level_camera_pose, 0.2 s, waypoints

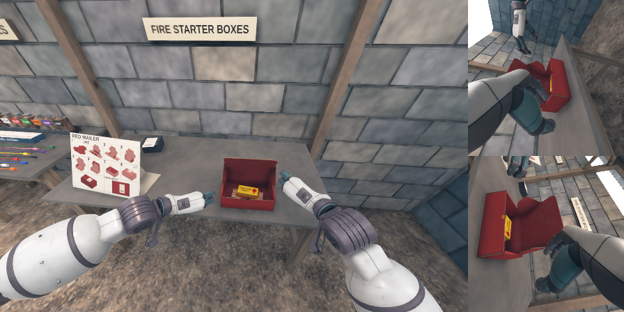R 238 473 408, 30 58 75, -73 -36 58, 63, tips 21 16 153, 30 99 155, 6 99 154. L -141 556 405, 8 71 70, -96 23 -12, 50, tips 21 -22 153, 30 -93 154, 6 -93 154. Base. Camera 1456, 0 62 78, 100 0 0
R560618352530558575427464558063t500500500i500500500m500500500 L465639351508571570404523488050t500500500i500500500m500500500 B500500500

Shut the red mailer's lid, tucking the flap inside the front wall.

R557600359528581552451465580063 L454647351515593535405524479050
